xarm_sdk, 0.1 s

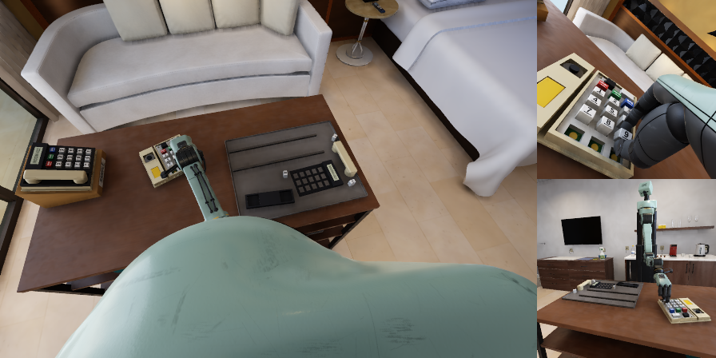R 742 116 839, 23 2 -97, 96 15 23, 4, tips 19 41 148, 22 73 150, 8 54 76, -13 52 67. Base. Head -20 60. Camera 92 -23 1646, 46 -17 -87, -35 -94 0
arm.set_servo_cartesian([742.2, 115.6, 838.9, 166.7, 0.8, 98.7])
arm.set_gripper_position(27)
arm.move_thumb(19.3, 40.9, 148.2)
arm.move_index(21.5, 72.6, 149.7)
arm.move_middle(8.4, 54.5, 76.0)
arm.move_ring(-13.5, 52.2, 66.9)
base.move(0.0, 0.0, 0.0)
head.move(-20.2, 60.4)

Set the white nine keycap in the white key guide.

arm.set_servo_cartesian([742.2, 115.8, 837.9, 166.8, 0.2, 98.7])
arm.set_gripper_position(31)
arm.move_thumb(19.3, 40.0, 148.2)
arm.move_index(21.3, 72.4, 149.5)
arm.move_middle(8.4, 54.0, 76.1)
arm.move_ring(-13.4, 52.3, 66.9)
